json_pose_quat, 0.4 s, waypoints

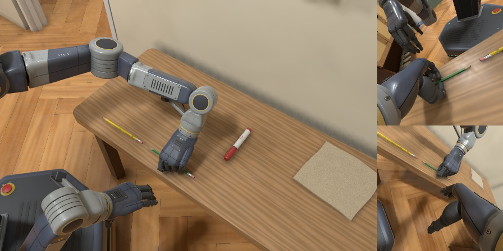R 367 -49 50, 0 1 -100, 82 57 0, 96, tips 15 -12 123, 21 106 124, 4 106 125, -13 107 122, -28 104 102. L 491 93 -3, -7 6 -100, 69 72 0, 3, tips 17 -33 106, 19 -57 107, 7 -44 65, -10 -42 57, -22 -41 52. Camera 487 -395 831, 7 60 -80, 99 -14 -2
{"right": {"position": [0.367, -0.049, 0.050], "rotation": [0.001, -0.462, -0.887, -0.003], "gripper": 0.096, "thumb": [0.015, -0.012, 0.123], "index": [0.021, 0.106, 0.124], "middle": [0.004, 0.106, 0.125], "ring": [-0.013, 0.107, 0.122], "little": [-0.028, 0.104, 0.102]}, "left": {"position": [0.491, 0.093, -0.003], "rotation": [0.042, -0.372, -0.927, -0.015], "gripper": 0.003, "thumb": [0.017, -0.033, 0.106], "index": [0.019, -0.057, 0.107], "middle": [0.007, -0.044, 0.065], "ring": [-0.010, -0.042, 0.057], "little": [-0.022, -0.041, 0.052]}}

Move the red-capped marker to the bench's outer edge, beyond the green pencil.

{"left": {"position": [0.512, 0.097, 0.039], "rotation": [0.035, -0.287, -0.957, -0.014], "gripper": 0.019, "thumb": [0.017, -0.023, 0.106], "index": [0.017, -0.071, 0.107], "middle": [0.007, -0.043, 0.072], "ring": [-0.010, -0.041, 0.063], "little": [-0.022, -0.040, 0.057]}}
